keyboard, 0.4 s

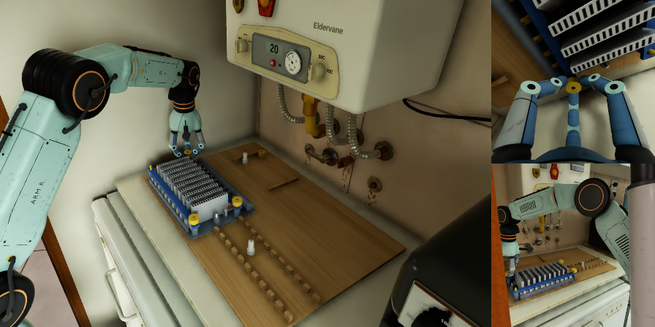R -171 511 886, -3 99 10, -94 -6 34, 19, tips 0 -18 146, 17 9 146, -14 9 146. Base. Camera 580, 1 53 85, 100 -1 0

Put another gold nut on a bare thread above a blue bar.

> e29 x14 thumb 0 -6 4 index 8 5 6 middle -8 4 6
